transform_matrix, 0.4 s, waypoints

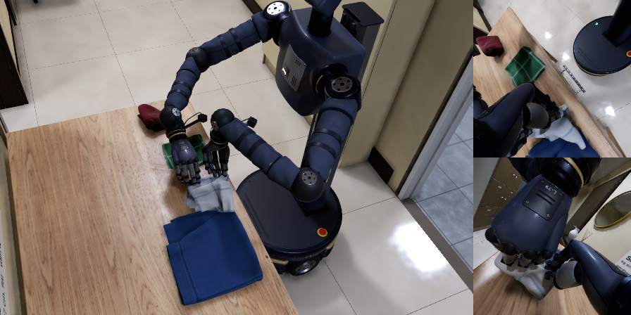R 534 189 893, -5 50 -86, 3 87 50, 0, tips 15 37 125, 22 50 126, 5 52 127, -12 47 121, -28 49 109. L 440 188 893, 5 53 -85, -2 85 53, 0, tips 20 -41 125, 22 -54 127, 5 -47 125, -12 -47 122, -28 -49 109. Base. Camera 838 1079 2046, -30 -60 -74, -92 38 6
right matrix: -0.999 0.027 -0.047 0.534 0.000 0.866 0.500 0.189 0.054 0.499 -0.865 0.893; gripper: 0.000; thumb: 0.015 0.037 0.125; index: 0.022 0.050 0.126; middle: 0.005 0.052 0.127; ring: -0.012 0.047 0.121; little: -0.028 0.049 0.109
left matrix: -0.999 -0.024 0.047 0.440 0.004 0.850 0.527 0.188 -0.053 0.527 -0.848 0.893; gripper: 0.000; thumb: 0.020 -0.041 0.125; index: 0.022 -0.054 0.127; middle: 0.005 -0.047 0.125; ring: -0.012 -0.047 0.122; little: -0.028 -0.049 0.109
base: 0.000 0.000 0.000

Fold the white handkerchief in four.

right matrix: -0.999 0.026 -0.047 0.535 -0.001 0.866 0.500 0.167 0.054 0.499 -0.865 0.874; thumb: 0.019 0.070 0.108; index: 0.018 0.030 0.117; middle: 0.005 0.039 0.120; little: -0.028 0.050 0.109
left matrix: -0.999 -0.025 0.047 0.440 0.004 0.851 0.526 0.167 -0.053 0.525 -0.849 0.874; thumb: 0.019 -0.074 0.107; index: 0.019 -0.032 0.117; middle: 0.005 -0.038 0.120
